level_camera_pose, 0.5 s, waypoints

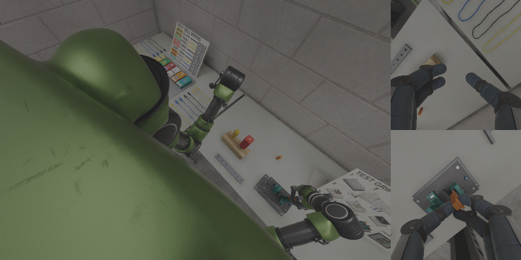R 478 711 -25, 15 98 -8, 11 -10 -99, 0, tips 0 -10 145, 12 12 147, -12 2 144. L 151 588 461, 1 100 0, 15 0 99, 29, tips 0 24 145, 12 -22 146, -12 -23 147. Base. Camera 888, 0 90 43, 100 0 0
R620678244515598492511490401000t500500500i500500500m500500500 L538647365501600500515500599029t500500500i500500500m500500500 B500500500

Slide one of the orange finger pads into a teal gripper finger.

R619679243524597498510495401000t500506498i500489496 Lm500500499
